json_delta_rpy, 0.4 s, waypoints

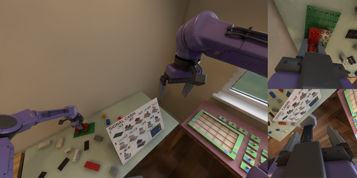R 373 -197 519, 0 0 -100, 0 -100 0, 94. L 546 391 45, 1 0 -100, -99 -16 -1, 31. Base. Camera 130 -12 771, 76 -8 -65, -11 -99 0

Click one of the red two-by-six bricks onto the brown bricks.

{"right": {"position": {"x": 3.8, "y": 2.0, "z": -0.7}, "rotation": {"roll": -0.1, "pitch": 0.2, "yaw": 0.0}}, "left": {"position": {"x": 0.2, "y": 0.0, "z": -3.2}, "rotation": {"roll": -0.3, "pitch": 0.3, "yaw": -0.1}, "grip": 0.00}}
